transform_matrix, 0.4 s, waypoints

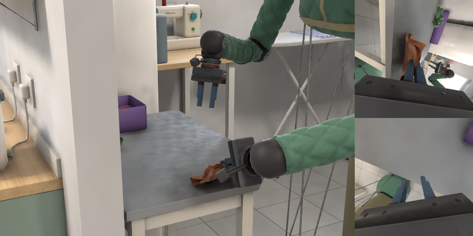R 480 -143 92, 19 19 -96, 71 -70 0, 35. L 588 332 67, 14 -90 -42, 5 -41 91, 4. Base. Camera 1019 1443 560, -25 -92 -30, -96 27 -2
right matrix: 0.676 0.711 0.192 0.480 0.684 -0.703 0.194 -0.143 0.273 0.000 -0.962 0.092; gripper: 0.035
left matrix: 0.989 0.051 0.138 0.588 0.146 -0.414 -0.899 0.332 0.011 0.909 -0.417 0.067; gripper: 0.004
base: 0.000 0.000 0.000

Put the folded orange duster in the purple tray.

right matrix: 0.676 0.711 0.193 0.480 0.684 -0.703 0.194 -0.143 0.274 0.000 -0.962 0.092
left matrix: 1.000 -0.004 0.011 0.609 0.003 -0.780 -0.626 0.284 0.011 0.626 -0.780 0.149; gripper: 0.000
